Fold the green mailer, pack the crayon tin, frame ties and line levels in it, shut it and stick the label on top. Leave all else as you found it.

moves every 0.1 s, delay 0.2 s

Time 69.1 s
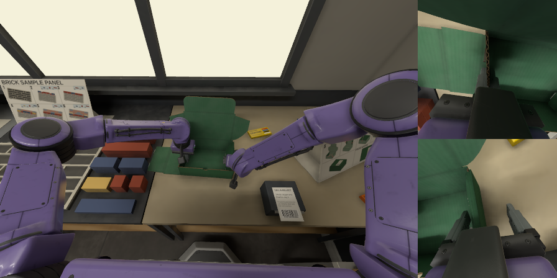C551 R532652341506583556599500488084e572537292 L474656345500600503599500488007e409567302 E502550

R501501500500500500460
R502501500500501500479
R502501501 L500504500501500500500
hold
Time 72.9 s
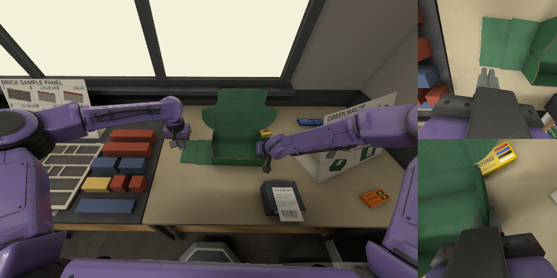C551 R565651357503583556600500495012e594539285 L471634349506600503599494488005e403559297 E502550

R504511500500500504500 L486528525503498477500e477538489
R504511500500500506500 L493532518503498477500
R504511500500500506500 L499534512503499477500
R504511500500500506500 L502536506503499477500
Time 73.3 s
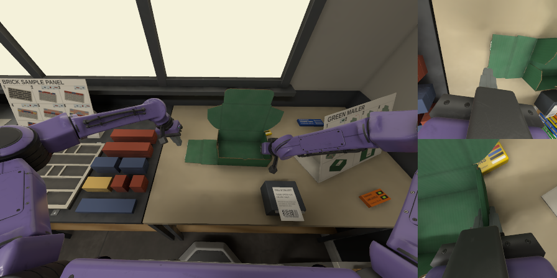C551 R570652357501583556600502495012e599540284 L467640358529595506595472490000e397568295 E502550

R504511500500500505500 L503534503503498479500
L507525502502498484500
L513514502
L521501502500500493500
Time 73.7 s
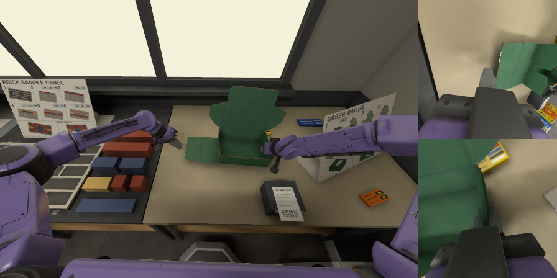C551 R570652357495582556600509496012e603542282 L466651361551585509586450490000e392579291 E502550

L526491501500501492500
R502511500499500498500 L529480501500502487500e502508501
R502511500499500496500 L531471501500502483500e500510499
R502511500499500494500 L533468502500502482500e501512499
